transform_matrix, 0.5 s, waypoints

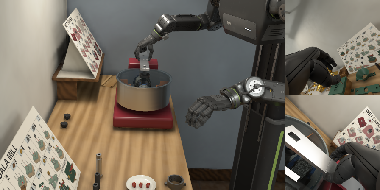R 318 -412 254, 1 -2 -100, 92 -40 2, 34, tips 12 15 104, 20 62 106, 5 62 105, -9 36 47, -18 35 43. L 501 309 304, 57 0 -82, -82 0 -57, 22, tips 12 -22 104, 18 -57 106, 3 -57 106, -11 -58 102, -23 -59 92. Base. Camera 1050 1076 795, -40 -82 -40, -90 42 5
right matrix: 0.401 0.916 0.011 0.318 0.916 -0.401 -0.021 -0.412 -0.015 0.018 -1.000 0.254; gripper: 0.034; thumb: 0.012 0.015 0.104; index: 0.020 0.062 0.106; middle: 0.005 0.062 0.105; ring: -0.009 0.036 0.047; little: -0.018 0.035 0.043
left matrix: 0.000 -0.818 0.575 0.501 -1.000 0.002 0.003 0.309 -0.004 -0.575 -0.818 0.304; gripper: 0.022; thumb: 0.012 -0.022 0.104; index: 0.018 -0.057 0.106; middle: 0.003 -0.057 0.106; ring: -0.011 -0.058 0.102; little: -0.023 -0.059 0.092
base: 0.000 0.000 0.000

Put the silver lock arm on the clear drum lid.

right matrix: 0.401 0.916 0.011 0.319 0.916 -0.401 -0.020 -0.411 -0.014 0.018 -1.000 0.240; gripper: 0.019; thumb: 0.016 0.051 0.091; index: 0.018 0.043 0.100; middle: 0.005 0.044 0.099; ring: -0.009 0.035 0.047
left matrix: 0.000 -0.819 0.574 0.501 -1.000 0.002 0.003 0.309 -0.004 -0.574 -0.819 0.304; index: 0.018 -0.056 0.106
